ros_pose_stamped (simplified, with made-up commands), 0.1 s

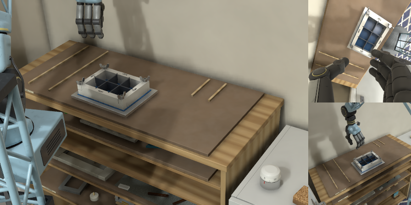R 712 -13 257, -4 0 -100, -100 -5 4, 59, tips 0 -42 176, 30 40 178, 0 40 178, -30 41 178. Camera -851 -687 1010, 80 25 -54, 25 -97 -6
pose: {position: {x: 0.7120, y: -0.0131, z: 0.2569}, orientation: {x: 0.725, y: -0.688, z: -0.013, w: 0.015}}
gripper: {position: 0.0593}
thumb: {thumb_x: 0.0000, thumb_y: -0.0423, thumb_z: 0.1759}
index: {index_x: 0.0303, index_y: 0.0401, index_z: 0.1778}
middle: {middle_x: 0.0000, middle_y: 0.0402, middle_z: 0.1781}
ring: {ring_x: -0.0303, ring_y: 0.0405, ring_z: 0.1782}

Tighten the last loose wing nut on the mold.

finished: true
